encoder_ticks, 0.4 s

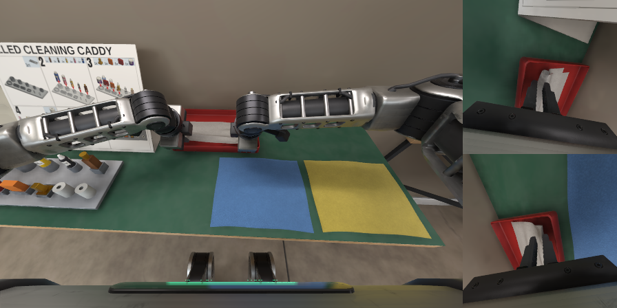R joints 82 24 -96 110 49 -84 3, 467 -45 41, 51 -2 -86, -86 5 -51, 12. L joints 67 45 -79 118 45 -81 -21, 477 150 41, 50 -3 -86, 86 -5 51, 12. Torso joints 345. Base. Head 0 52. Camera 115 0 411, 62 0 -79, 0 -100 0
2977,2320,954,3298,2604,1088,2085,12,2807,2564,1153,3386,2559,1127,1808,12,345,0,0,2048,2048,2639

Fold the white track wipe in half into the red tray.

3018,2326,1004,3345,2707,1028,2084,12,2858,2576,1186,3438,2665,1046,1811,12,345,0,0,2048,2047,2639
